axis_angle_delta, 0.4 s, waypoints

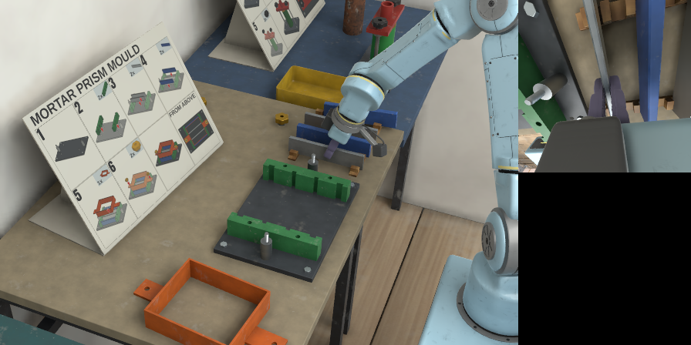R 481 -220 836, 32 0 -95, 0 -100 0, 8. Camera 102 1130 1893, 29 -72 -63, -92 -39 2

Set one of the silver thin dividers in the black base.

position: -0.1 -0.1 0.9; gripper: 0.0
